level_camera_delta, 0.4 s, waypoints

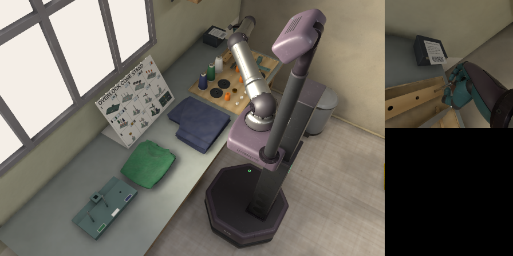R 291 1252 1689, -1 100 7, -21 -7 97, 11, tips 18 29 107, 18 65 108, 6 43 74, -10 40 66, -21 40 59. Base. Camera 1363, 1 79 61, 100 -1 0

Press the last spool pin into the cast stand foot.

R500507500500500500498t500502500i500497500m500500499l499500499
